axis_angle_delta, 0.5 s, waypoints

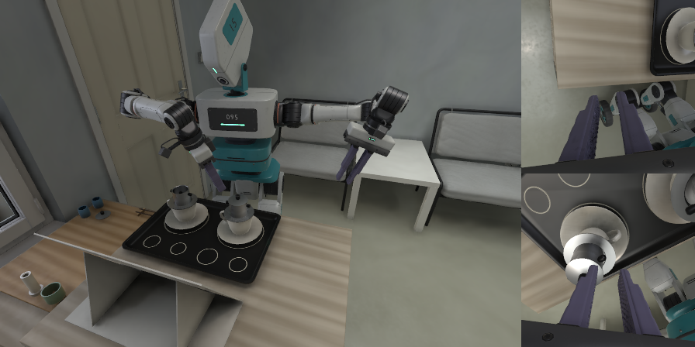R 456 31 979, -20 27 -94, -79 -61 -1, 28. L 401 427 1004, 0 -34 -94, 0 -94 34, 24. Base. Camera 1139 301 1438, -85 -16 -50, -17 98 -3

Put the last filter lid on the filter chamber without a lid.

right position: -0.2 -12.9 -0.1; rotation: -0.36 -0.16 -0.92 3.6; gripper: 3.9
left position: 0.0 0.0 0.0; rotation: 0.97 -0.24 0.04 0.1
base: 0.0 0.0 0.0
